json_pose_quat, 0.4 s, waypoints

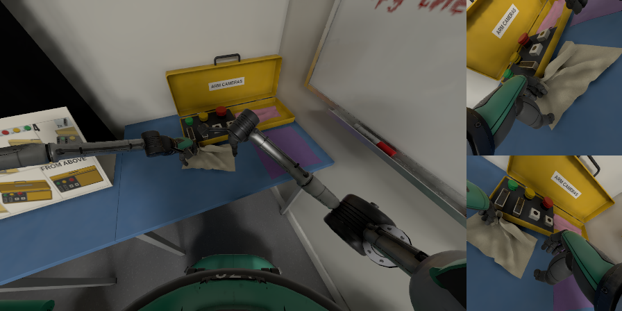R 516 -3 866, -1 1 -100, 100 5 -1, 48, tips 15 15 124, 21 78 125, 4 79 126, -13 79 122, -28 81 110. L 528 185 781, 2 0 -100, -94 35 -1, 46, tips 14 -17 124, 21 -77 126, 4 -77 125, -13 -77 121, -27 -79 109. Base. Head 0 46. Camera 124 0 1312, 62 0 -79, 0 -100 0
{"right": {"position": [0.516, -0.003, 0.866], "rotation": [0.005, -0.691, -0.723, 0.001], "gripper": 0.048, "thumb": [0.015, 0.015, 0.124], "index": [0.021, 0.078, 0.125], "middle": [0.004, 0.079, 0.126], "ring": [-0.013, 0.079, 0.122], "little": [-0.028, 0.081, 0.110]}, "left": {"position": [0.528, 0.185, 0.781], "rotation": [0.006, -0.568, 0.823, -0.005], "gripper": 0.046, "thumb": [0.014, -0.017, 0.124], "index": [0.021, -0.077, 0.126], "middle": [0.004, -0.077, 0.125], "ring": [-0.013, -0.077, 0.121], "little": [-0.027, -0.079, 0.109]}, "base": [0.000, 0.000, 0.000], "head": [0.000, 0.802]}

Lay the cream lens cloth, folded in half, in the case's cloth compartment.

{"right": {"position": [0.516, -0.004, 0.866], "gripper": 0.049, "middle": [0.004, 0.078, 0.125], "little": [-0.028, 0.081, 0.109]}, "left": {"position": [0.528, 0.185, 0.774], "rotation": [0.002, -0.568, 0.823, -0.002], "thumb": [0.015, -0.016, 0.124], "ring": [-0.013, -0.078, 0.121], "little": [-0.027, -0.080, 0.109]}}
